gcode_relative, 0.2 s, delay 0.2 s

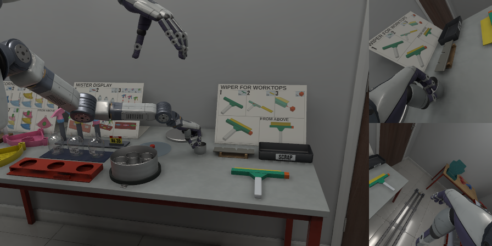R 582 113 508, 0 0 -100, 100 0 0, 96, tips 15 -12 123, 21 106 124, 4 106 125, -13 107 122, -28 104 102. L 570 643 45, 15 12 -98, -78 -60 -19, 3, tips 15 -36 124, 24 -55 125, 7 -52 126, -10 -40 66, -21 -39 59. Base. Camera 788 -594 583, -20 92 -33, 98 20 -4

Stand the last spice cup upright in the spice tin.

T2 G91 G1 X-6.6 Y-6.1 Z29.7 A0.0 B0.0 C-0.3 S0.0
T2 M100 (thumb) 0.9 -9.4 -3.3
T2 M100 (index) -1.4 4.3 -1.8
T2 M100 (middle) -0.9 5.0 -2.7
T2 M100 (ring) 0.0 0.0 -3.1
T2 M100 (little) 0.8 0.0 -3.1
